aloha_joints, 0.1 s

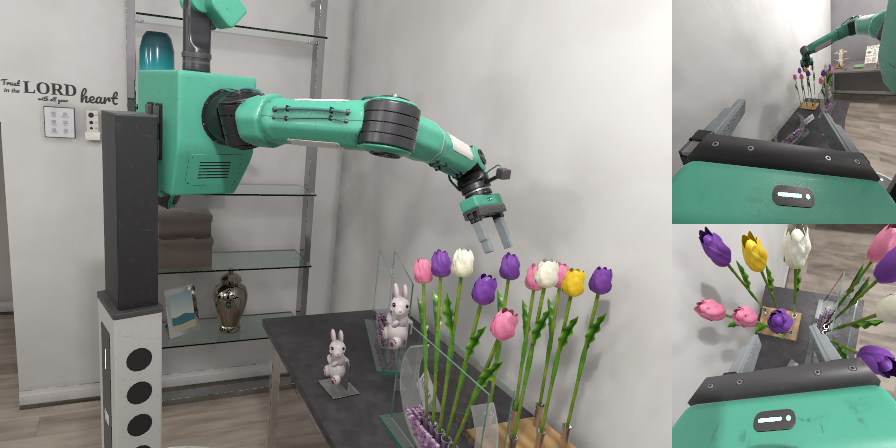R joints 106 79 -118 98 -121 86 108, 528 -655 1239, 5 -54 -84, -100 -9 0, 72. L joints 9 36 40 123 124 -90 124, 402 356 1460, 32 -95 -7, -87 -26 -41, 110. Torso joints 917. Base. Camera -475 -1342 1528, 59 77 -23, 80 -59 8
[0.153, 0.634, 0.703, 2.154, 2.161, -1.569, 2.171, 1.00, 1.857, 1.371, -2.066, 1.714, -2.107, 1.509, 1.888, 0.65, 0.917, 0.000, 0.000, 0.000]

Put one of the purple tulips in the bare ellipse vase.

[0.154, 0.634, 0.702, 2.154, 2.160, -1.568, 2.171, 1.00, 1.828, 1.368, -2.072, 1.680, -2.114, 1.466, 1.882, 0.65, 0.917, 0.000, 0.000, 0.000]
